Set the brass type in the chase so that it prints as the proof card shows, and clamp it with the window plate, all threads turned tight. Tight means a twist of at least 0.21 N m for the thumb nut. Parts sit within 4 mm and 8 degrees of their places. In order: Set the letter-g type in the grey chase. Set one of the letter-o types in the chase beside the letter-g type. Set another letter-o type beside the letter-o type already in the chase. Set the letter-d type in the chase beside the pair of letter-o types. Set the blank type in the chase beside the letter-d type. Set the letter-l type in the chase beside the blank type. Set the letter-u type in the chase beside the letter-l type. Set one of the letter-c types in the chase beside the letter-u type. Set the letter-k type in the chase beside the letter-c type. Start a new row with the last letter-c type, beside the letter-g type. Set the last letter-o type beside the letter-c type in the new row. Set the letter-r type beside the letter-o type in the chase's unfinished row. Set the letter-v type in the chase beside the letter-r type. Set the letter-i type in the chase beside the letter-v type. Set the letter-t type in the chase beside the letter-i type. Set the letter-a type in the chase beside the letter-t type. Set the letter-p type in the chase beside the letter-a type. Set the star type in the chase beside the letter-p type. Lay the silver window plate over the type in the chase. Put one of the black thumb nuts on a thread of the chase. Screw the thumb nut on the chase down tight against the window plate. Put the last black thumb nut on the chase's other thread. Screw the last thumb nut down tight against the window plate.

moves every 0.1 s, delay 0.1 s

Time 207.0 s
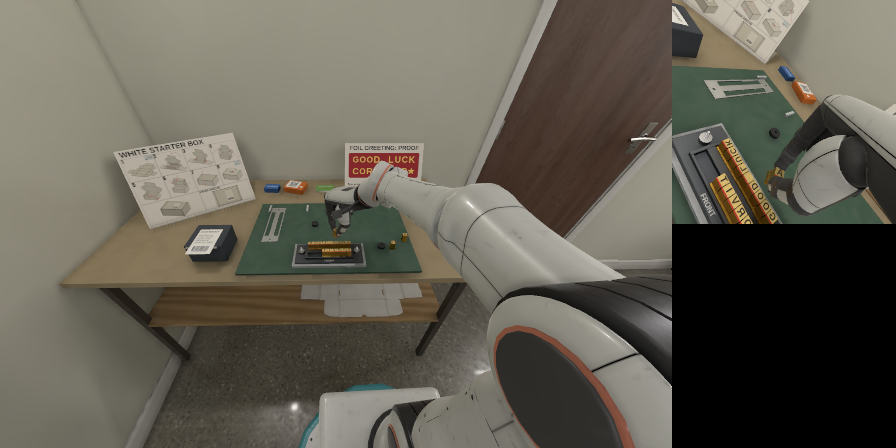C540 R498619387493599511453487587001t521550676i523580678m509564590r485560580l469560572e537530254 E497540

R488499487501512500500
R489500488501512500500
R489500489501511500500
R489500490501511501500
R490500490501511501500
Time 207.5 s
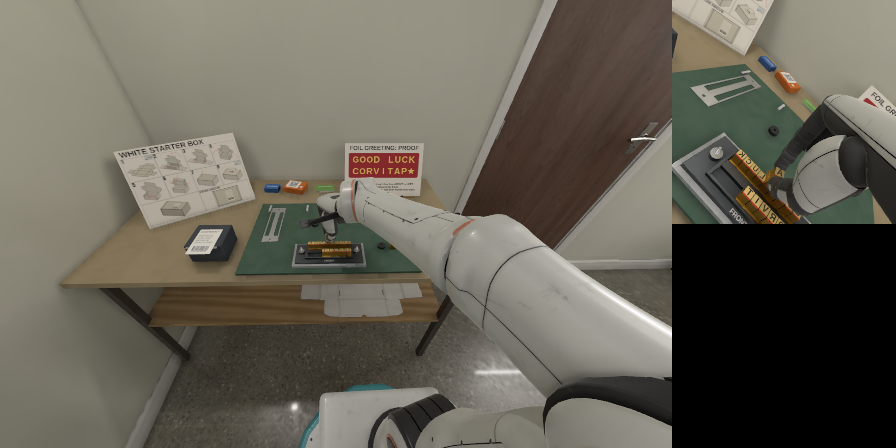C540 R491619381495599515474484595001t521550676i523580678m509564590r485560580l469560572e541531247 E497540

R490500490501511500500
R490500490500511500500
R489501489500512500500
R488504488501514500500
R488507488501513500500
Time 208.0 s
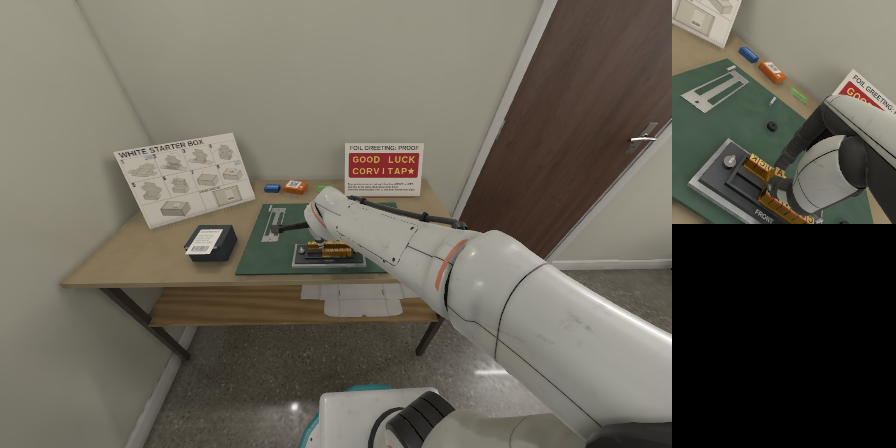C540 R485620375498598517496483598001t521550676i523580678m509564590r485560580l469560572e544532246 E497540

R493513493501508500500
R498515498
R500510500
hold
hold
